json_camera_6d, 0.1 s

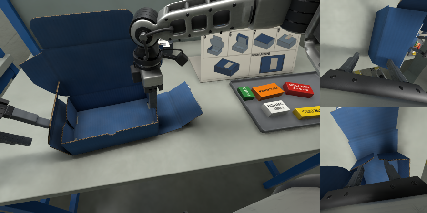R -30 -32 490, -1 63 77, 26 75 -61, 58. L -309 64 388, 59 39 71, 77 -55 -34, 80. Base. Head -18 50. Camera 437, 0 -64 -76
{"right": {"position": [-0.030, -0.032, 0.490], "rotation": [0.965, -0.198, 0.169, 0.260, 0.748, -0.610], "gripper": 0.058}, "left": {"position": [-0.309, 0.064, 0.388], "rotation": [-0.258, -0.739, 0.622, 0.765, -0.550, -0.335], "gripper": 0.080}, "base": [0.000, 0.000, 0.000], "head": [-0.316, 0.871]}

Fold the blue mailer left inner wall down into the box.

{"right": {"position": [-0.029, -0.027, 0.494], "rotation": [0.966, -0.200, 0.166, 0.260, 0.741, -0.619], "gripper": 0.058}, "left": {"position": [-0.275, 0.064, 0.402], "rotation": [-0.258, -0.739, 0.622, 0.739, -0.565, -0.366], "gripper": 0.080}, "base": [0.000, 0.000, 0.000], "head": [-0.316, 0.871]}
